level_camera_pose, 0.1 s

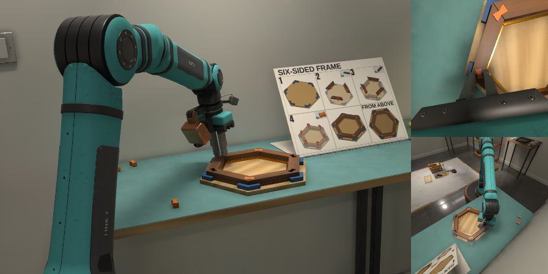R 19 404 1321, 13 99 7, 75 -6 -65, 20. Camera 455, -2 26 96, 100 6 0
R505601580513599507575494435020

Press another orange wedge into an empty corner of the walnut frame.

R505600580505600503576498435020
